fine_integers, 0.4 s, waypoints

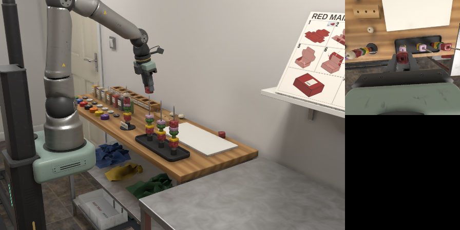R 438 12 1136, 21 0 -98, -1 -100 0, 30. Base. Camera -402 -1340 1532, 55 77 -31, 81 -58 0
43850,1236,113606,-31217,143,-3251,2974,0,0,0

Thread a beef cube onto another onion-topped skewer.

43868,1220,110505,-31217,150,-3247,2763,3,-3,-1
